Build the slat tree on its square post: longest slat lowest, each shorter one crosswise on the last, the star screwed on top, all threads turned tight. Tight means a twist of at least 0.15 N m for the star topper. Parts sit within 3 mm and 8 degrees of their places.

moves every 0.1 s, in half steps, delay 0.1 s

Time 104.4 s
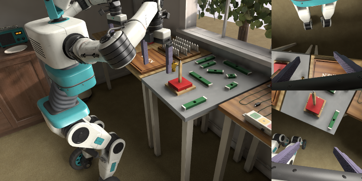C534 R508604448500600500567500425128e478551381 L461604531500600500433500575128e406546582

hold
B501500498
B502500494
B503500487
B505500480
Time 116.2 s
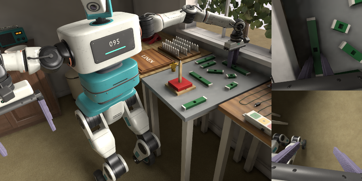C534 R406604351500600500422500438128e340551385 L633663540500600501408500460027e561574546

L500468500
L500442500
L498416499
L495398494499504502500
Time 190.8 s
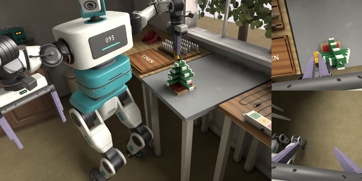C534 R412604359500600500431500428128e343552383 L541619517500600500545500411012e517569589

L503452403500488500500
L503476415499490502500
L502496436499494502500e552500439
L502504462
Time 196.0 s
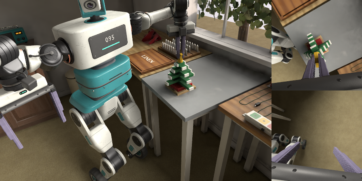C534 R412604359500600500431500428128e343551383 L542616495500600500599500512012e545571567

L500500500500500500540
L500500500500500500540
L500500500500500500540
L500500500500500500540
L500500500500500500520
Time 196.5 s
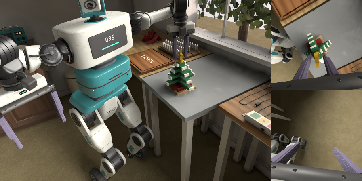C534 R412604359500600500431500428128e343551383 L542616495500600500599500512052e545571567

hold
hold
hold
hold
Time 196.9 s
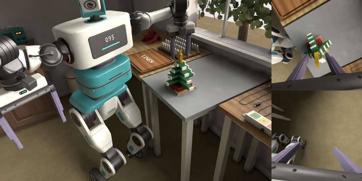C534 R412604359500600500431500428128e343551383 L542616495500600500599500512065e545571567

L500500500500492500500
L500500500500454500500
L500500500500412500500
L500500500500394500500
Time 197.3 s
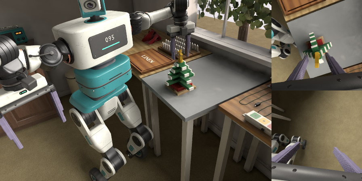C534 R412604359500600500431500428128e343551383 L542616495500600500594500535065e545571567

L500500500500392500500
L500500500500390500500
L500500500500390500500
L500500500499390502500
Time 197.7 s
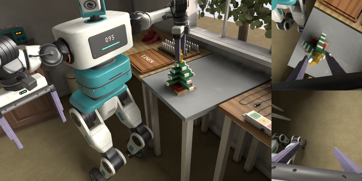C534 R412604359500600500431500428128e343551383 L542616495500600500538500593065e545572566

L500500500499390502500
L500500500500390500500e500494500
L498500499500390500500
L498500499500390500500
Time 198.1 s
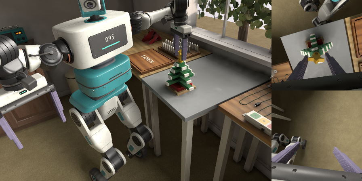C534 R412603359500600500431500428128e343551383 L542616495500600500457500590065e545571566

L500500500500390500500
L500500500500392500500
L500500500500392500500
L500500500500390500500
